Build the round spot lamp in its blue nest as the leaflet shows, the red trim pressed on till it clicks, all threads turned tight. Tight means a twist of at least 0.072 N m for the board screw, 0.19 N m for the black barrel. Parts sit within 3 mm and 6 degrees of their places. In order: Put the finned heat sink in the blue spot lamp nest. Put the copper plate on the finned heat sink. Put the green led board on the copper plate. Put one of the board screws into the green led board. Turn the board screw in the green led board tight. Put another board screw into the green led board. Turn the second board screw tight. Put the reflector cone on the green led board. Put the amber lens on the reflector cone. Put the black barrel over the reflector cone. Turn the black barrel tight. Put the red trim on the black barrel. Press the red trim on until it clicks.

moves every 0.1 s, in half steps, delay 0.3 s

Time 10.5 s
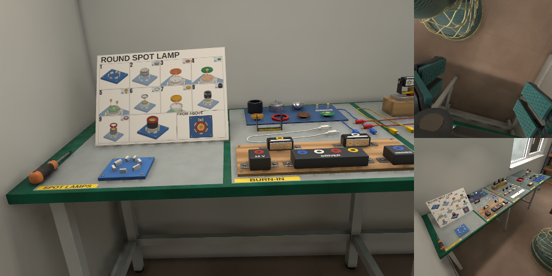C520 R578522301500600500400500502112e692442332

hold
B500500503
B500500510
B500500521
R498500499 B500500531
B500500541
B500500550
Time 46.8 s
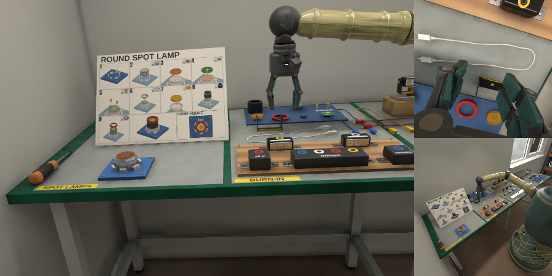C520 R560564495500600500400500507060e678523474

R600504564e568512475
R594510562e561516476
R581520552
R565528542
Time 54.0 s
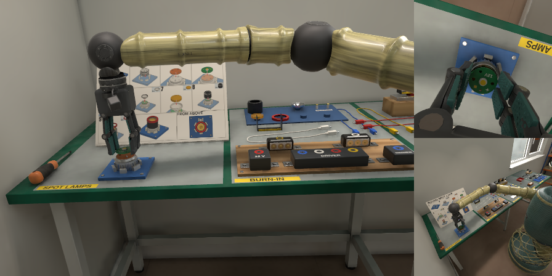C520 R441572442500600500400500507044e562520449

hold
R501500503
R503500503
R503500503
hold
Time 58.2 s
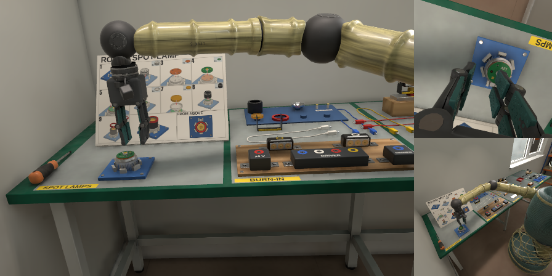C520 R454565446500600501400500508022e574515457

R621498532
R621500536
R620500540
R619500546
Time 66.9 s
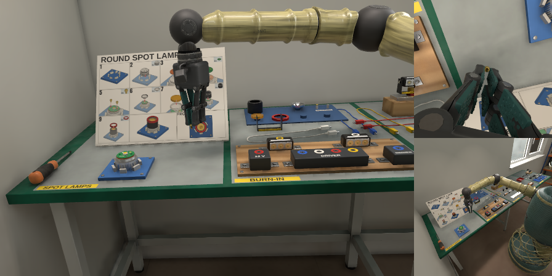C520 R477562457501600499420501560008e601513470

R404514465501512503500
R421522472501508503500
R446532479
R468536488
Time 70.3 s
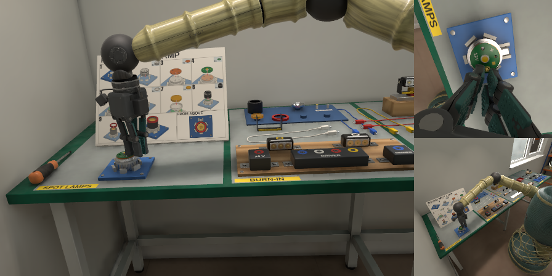C520 R449573439500600500568500574008e567490442

R507500516500400500500
R501500513500400500500
R500500517500400500500
R498500521500400500500
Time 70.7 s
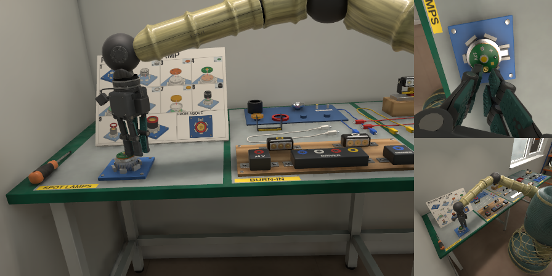C520 R451573441500600500530500595013e570495447

R494502517500402500500
R491502513500410500494
R499500504500476500500e496478488
R506498490502554501500e502444477
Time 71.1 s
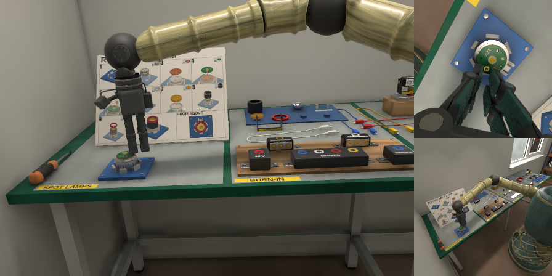C520 R450573445500600500456501590013e570502450

R508498484502594501500e503448480
R506498483500600500500e500460483
R502498484500602500500e497464480
R498496482500602500500
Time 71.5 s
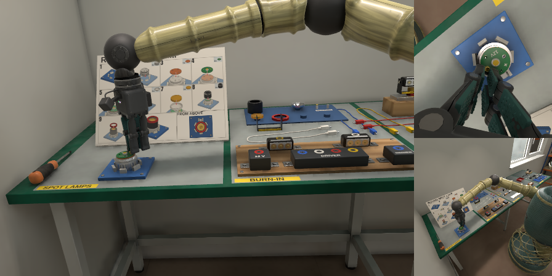C520 R450573444500600500457500590008e570495447

R494498483500604500500
R491498484500604500500
R490498487500594500505
R497498497500526500500
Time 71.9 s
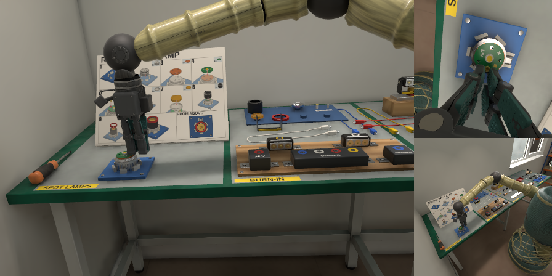C520 R451573440500600500533500594008e568488442

R507498509500444500500
R511502517500404500500e517524528
R507502516499396502500e513528527
R503500514500396500500e510532525
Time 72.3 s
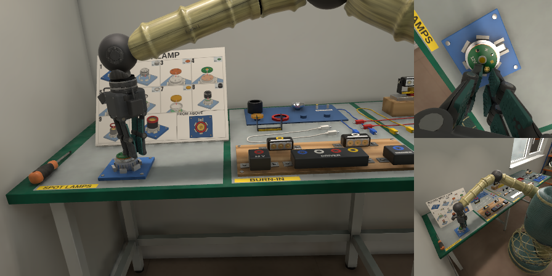C520 R449573439500600500565500576013e567487441

R501500520500398500500e505534521
R495500519500400500500
R494502517500402500500
R492500514500410500495
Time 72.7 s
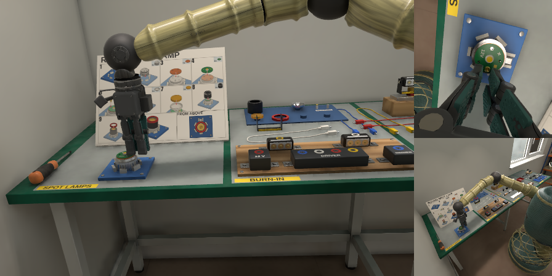C520 R451573443500600500492500600013e570494446

R499500504500476500500
R505500491500554500500
R508500484500594500497
R506498483500600500500
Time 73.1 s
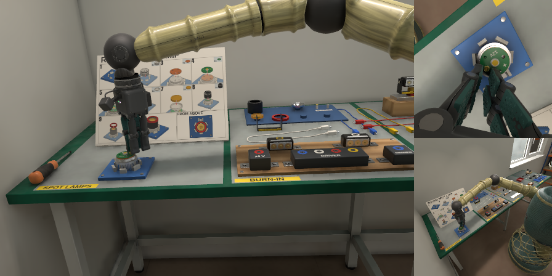C520 R449573446500600500433500575009e569499448

R503498482500600500500e495460479
R498498482500602500500
R495498481500604500500
R489498483500604500500
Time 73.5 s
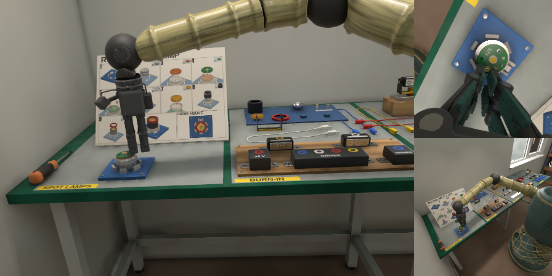C520 R451573443500600500494500600008e570492445

R488498487500594500506
R497498497500526500500
R507500509500444500500
R511502517500404500500e515526527
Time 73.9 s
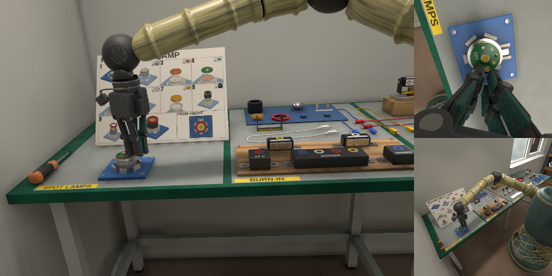C520 R450573439500600500566500575008e566485439

R507500516500396500500e511528526
R501498513500396500500e510534525
R499500519500398500500e507534522
R497502520500400500500e500534517
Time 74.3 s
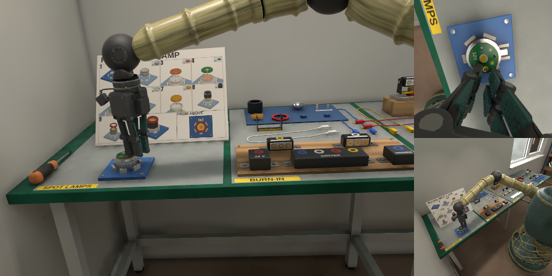C520 R451573441500600500531500595014e569490444

R495500518500402500500e498536516
R493500512500410500494e499536515
R498500506500476500500e497506501
R505502491500554500500
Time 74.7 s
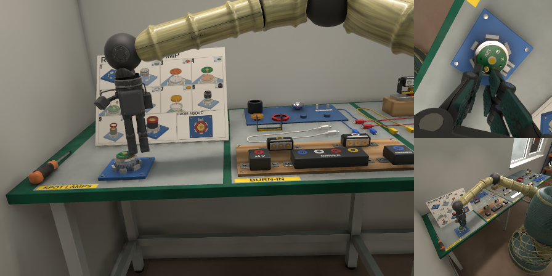C520 R450573445500600500456500590014e570498448

R508498484500594500497
R506498483500600500500
R503498482500602500500e496460477
R496498481500602500500
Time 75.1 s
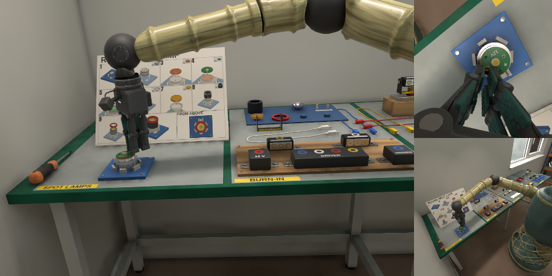C520 R450573444500600500457500590008e570496448

R494498483500604500500
R489498483500604500500
R489498485500600500500
R490498492500564500500
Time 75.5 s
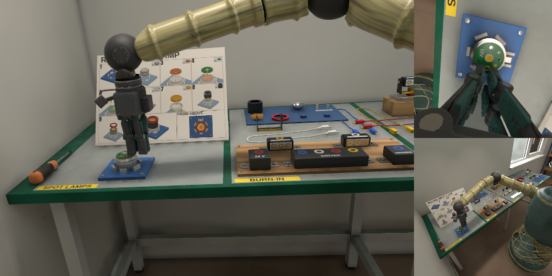C520 R451573440500600500533500594008e568488442

R496498499500522500500
hold
R500500500
R500500500500494500506
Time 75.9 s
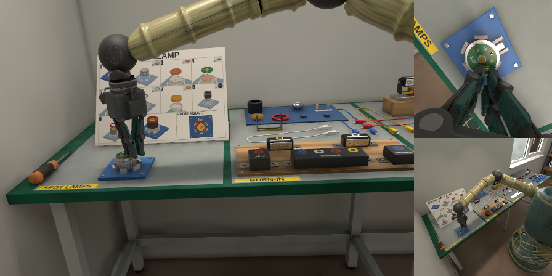C520 R449573438500600500580500560008e566485438

R505500504500460500500
R509500510500420500500
R511500517500400500500e517524528
R508500518499396502500
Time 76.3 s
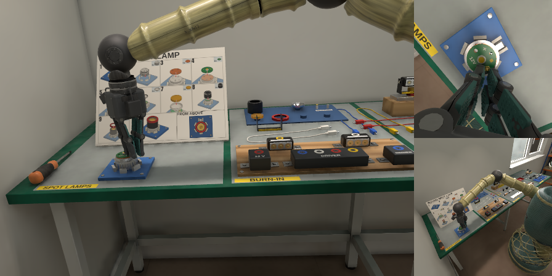C520 R449573438500600500576500565011e566486439

R504500517500396500500
R501502520500400500500
R495502518500402500500
R494500517500400500500
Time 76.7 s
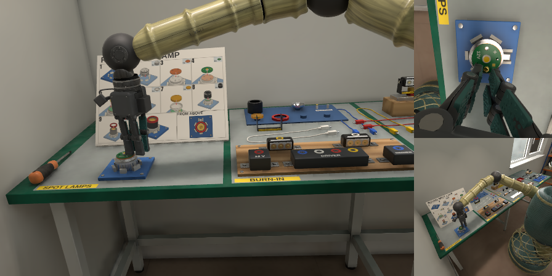C520 R451573441500600500512500599014e569492445

R494500515500410500494
R499500504500478500500
R505500491500554500500e503478493
R508498484502592501500e503462486
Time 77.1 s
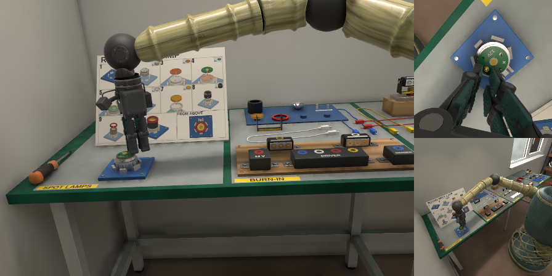C520 R450573445500600500441500580014e569500449

R505498482500602500500e500462483
R503498482498602499497
R498498482500602500505
R494498483501602498500
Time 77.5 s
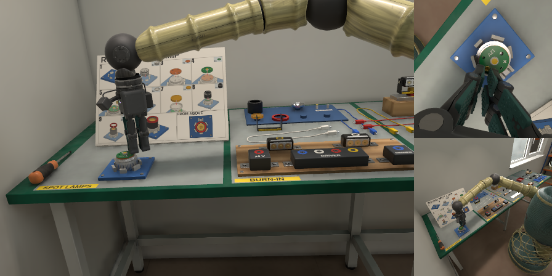C520 R451573443500600500476500597008e570494446

R489498483500604500500
R488498487500594500510
R497500497500526500506
R508500507500444500500
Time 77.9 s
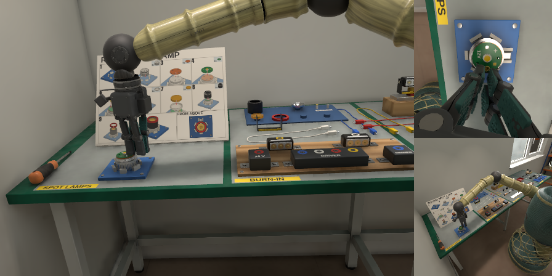C520 R450573439500600500559500581008e567487441

R512502518499404502500e517524528
R506500517499396502500
R501500513500396500500
R500500517500398500500
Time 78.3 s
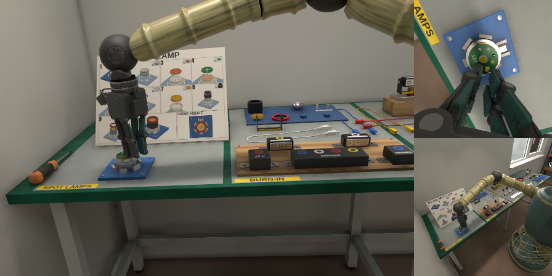C520 R451573441500600500541500591014e568489443

R497500518500400500500
R495500519500400500500
R492502514500410500494
R499500504500478500500
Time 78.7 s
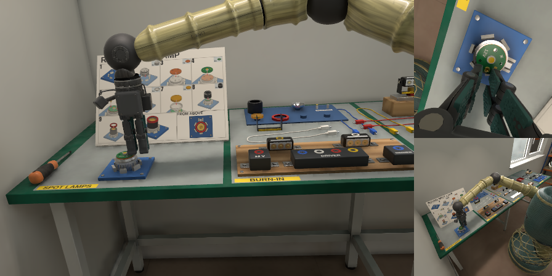C520 R451573444500600500474500597014e570496447

R505500491500554500500e503476493
R508498484502592501497
R505498481502600501500
R501498481500602500500
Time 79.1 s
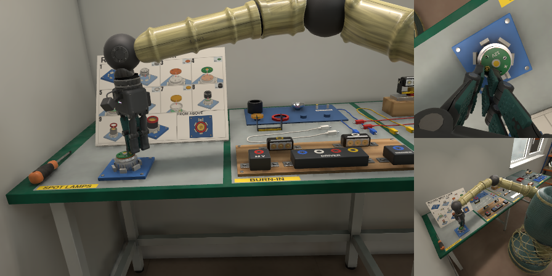C520 R450573445500600499442501582008e570498448

R498496482498602499500
R495498481500602500500
R491498484500604500500
R489498485500596500506e483470468
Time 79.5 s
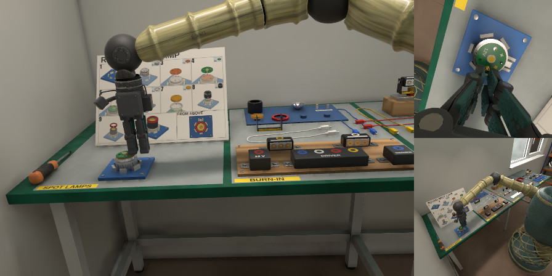C520 R451573442500600500514500599008e569491444

R497498497500524500500e495490490
R507498509500442500500
R512502518499404502500
R506502517499396502500
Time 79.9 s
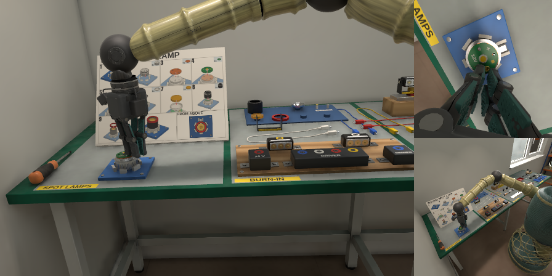C520 R449573438500600500573500568011e566486439

R502500516500398500500
R500500517500398500500e502526516
R497500518500400500500e499526513
R494498517500402500500e500540517
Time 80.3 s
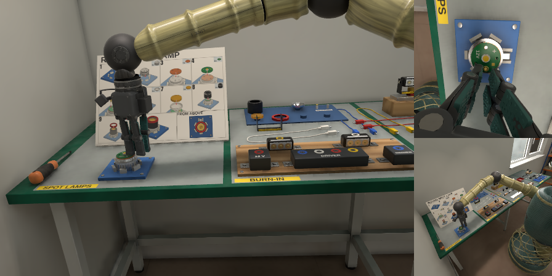C520 R451573442500600500512500599014e570493446

R492502514500410500494
R498502506500476500500e498502499
R505498491500554500500
R508498484502594501500
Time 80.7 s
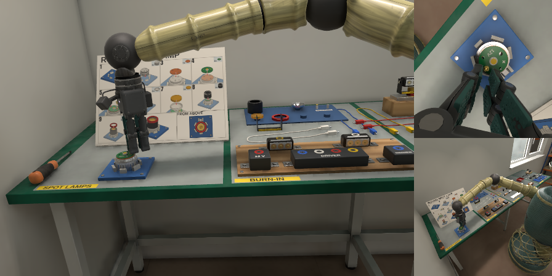C520 R450573445500600500441500581014e569500449

R506498483500600500500
R503498482500600500497
R496498481501602498500
R492498482501604498500
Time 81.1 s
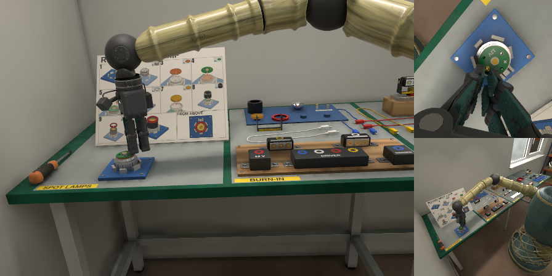C520 R451573443500600500485500599008e570494447

R489498483500604500500e485464466
R490498488499594502506
R497498497500524500500
R507498509500444500500
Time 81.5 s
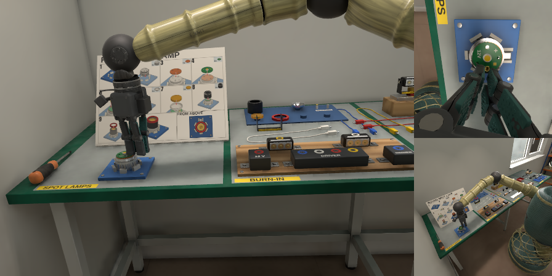C520 R450573439501600500551500586007e567487441

R509502514499404502500
R506500517499396502500
R502500516500396500500
R500500517500398500500e504528517
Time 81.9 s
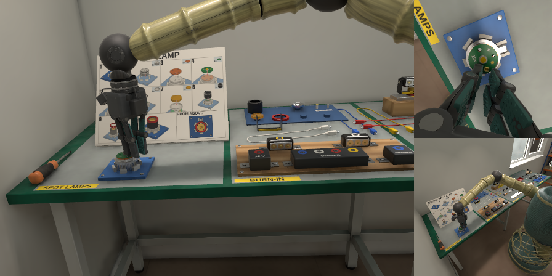C520 R450573440500600500550500587014e568489443

R497502518500400500500
R495500519502402501500
R492502516500406500500e498542516
R493500508500438500500e498534512
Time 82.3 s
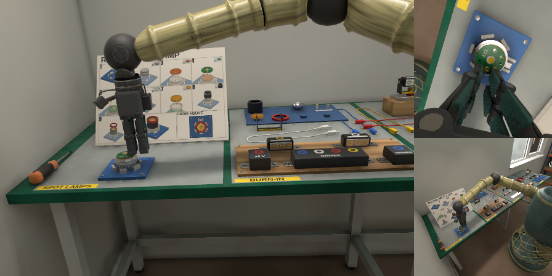C520 R451573444500600500474500596014e570496447

R497502503500478500500e499512504
hold
R501498498
hold
